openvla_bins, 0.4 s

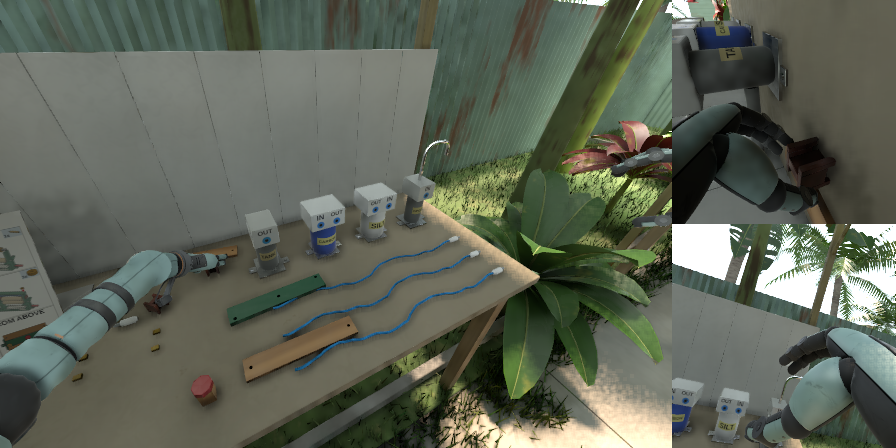R 394 -40 339, -66 25 71, -3 -95 30, 62, tips 13 2 104, 17 77 106, 3 76 105. L -369 120 751, -31 20 93, -90 24 -35, 48, tips 13 -9 105, 18 -70 105, 4 -69 105. Base. Camera 575, 1 -81 -58

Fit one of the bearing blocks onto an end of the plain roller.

128 128 128 128 128 128 195 128 128 128 128 128 128 128 128 128 126 129 136 128 128 128 151 128 128 128 128 128 128 128 128 128 128 128 128
